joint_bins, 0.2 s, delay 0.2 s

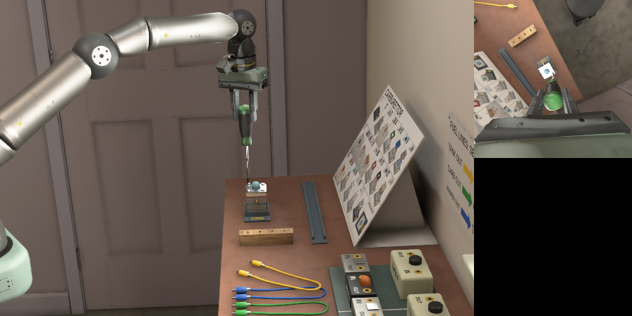R joints -3 54 -14 41 12 87 -37, 728 -25 257, 0 0 -100, -51 86 0, 34. Torso joints 579. Base. Camera -308 -1557 845, 51 78 -35, 82 -56 -5

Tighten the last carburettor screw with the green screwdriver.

119 129 104 131 148 128 209 66 127 128 128 128
